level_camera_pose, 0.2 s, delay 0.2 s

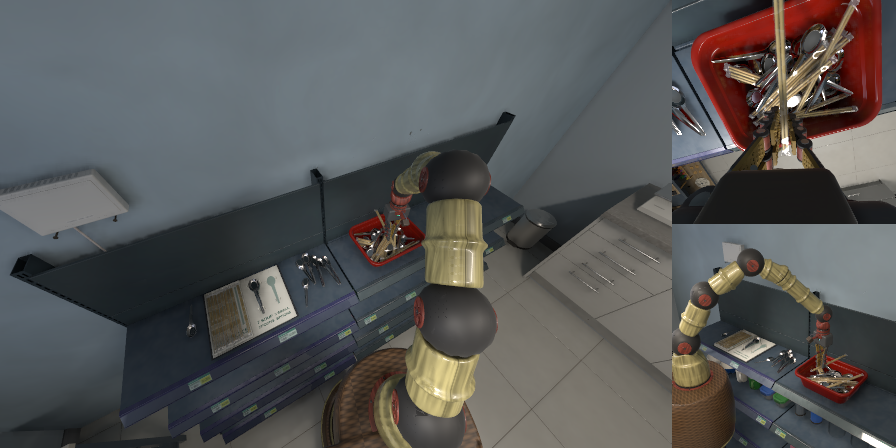R 245 794 638, 0 100 0, 97 0 24, 12. Base. Camera 957, 0 75 66, 100 0 0
R561698410500600500597500524012 B500500500

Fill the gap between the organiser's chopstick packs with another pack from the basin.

R558698409500600500589500546000
